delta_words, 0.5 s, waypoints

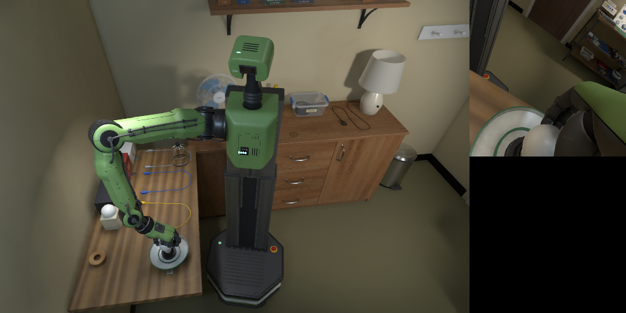R -272 1000 570, -9 100 -3, 100 9 3, 45, tips 12 16 124, 24 76 125, 7 76 125, -10 40 60. Base. Camera 1120, 0 68 73, 100 0 0

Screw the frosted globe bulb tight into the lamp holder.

R left 1 near 1 tipaway 1 cw 14 tipleft 1 close 16t506525494i498490498m499489497r500502496 B500500500
